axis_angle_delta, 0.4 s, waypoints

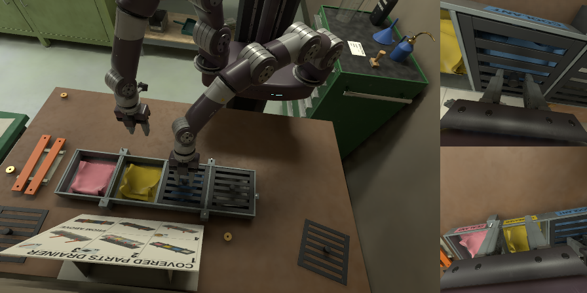R 327 -414 146, 0 0 -100, 1 100 0, 42. L 466 -232 64, 31 0 -95, 0 100 0, 38. Base. Camera 774 -138 812, -53 2 -85, -9 99 8

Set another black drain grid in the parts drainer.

left position: -0.6 0.1 2.6; gripper: 4.2
base: 0.0 0.0 0.0
